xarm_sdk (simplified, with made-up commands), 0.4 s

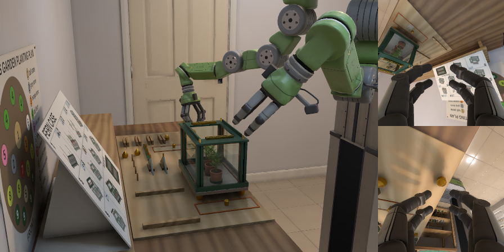R 381 -574 75, -13 32 -94, -93 -37 0, 35, tips 18 -26 146, 18 25 147, -18 25 147, -18 -25 146. L 499 350 327, 49 -41 -77, 64 77 0, 34, tips 18 25 146, 18 -25 147, -18 -25 147, -18 25 147. Base. Camera 820 1112 550, -23 -94 -27, -97 24 -1
right.set_servo_cartesian([381.1, -573.5, 75.1, 179.9, 19.9, -68.5])
right.set_gripper_position(235)
right.move_thumb(18.2, -25.7, 146.4)
right.move_index(18.4, 25.1, 146.8)
right.move_middle(-18.4, 25.3, 146.6)
right.move_ring(-18.4, -25.2, 146.5)
left.set_servo_cartesian([499.0, 350.4, 327.3, 179.9, 39.9, 140.0])
left.set_gripper_position(231)
left.move_thumb(18.4, 24.9, 146.4)
left.move_index(18.4, -25.3, 146.5)
left.move_middle(-18.4, -25.1, 146.8)
left.move_ring(-18.4, 25.3, 146.5)
base.move(0.0, 0.0, 0.0)

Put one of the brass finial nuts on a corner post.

right.set_servo_cartesian([380.8, -573.6, 36.3, 179.9, 19.9, -74.8])
right.move_thumb(18.2, -25.4, 146.4)
right.move_index(18.4, 24.4, 146.8)
right.move_middle(-18.4, 25.4, 146.5)
right.move_ring(-18.4, -24.4, 146.4)
left.set_servo_cartesian([499.2, 350.0, 325.1, 179.9, 39.9, 140.0])
left.set_gripper_position(233)
left.move_thumb(18.4, 25.1, 146.4)
left.move_index(18.4, -25.6, 146.1)
left.move_middle(-18.4, -25.6, 146.1)
left.move_ring(-18.4, 25.2, 146.2)
base.move(0.0, -0.1, 0.0)
